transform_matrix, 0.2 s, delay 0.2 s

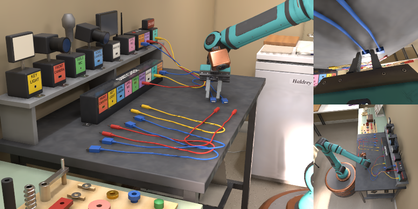R 486 -26 16, -9 68 -72, -99 -14 0, 27. Camera 211 1380 463, 31 -89 -32, -94 -33 1
matrix: 0.100 -0.991 -0.094 0.486 -0.716 -0.137 0.684 -0.026 -0.691 -0.001 -0.723 0.016; gripper: 0.027

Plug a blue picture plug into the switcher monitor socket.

matrix: 0.100 -0.990 -0.094 0.485 -0.716 -0.138 0.685 -0.023 -0.691 -0.001 -0.723 0.016; gripper: 0.000
